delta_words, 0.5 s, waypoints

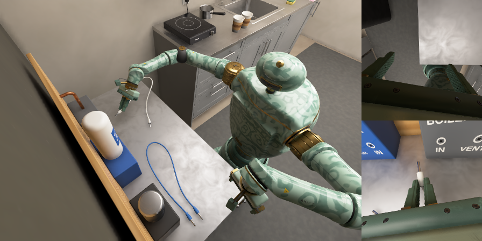R -309 786 663, -41 70 -58, -82 1 58, 11. L 229 673 180, 10 99 5, -45 0 89, 110. Base. Camera 869, 1 80 60, 100 -2 0

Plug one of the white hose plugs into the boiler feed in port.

R left 28 away 22 cw 14 close 11 L right 0
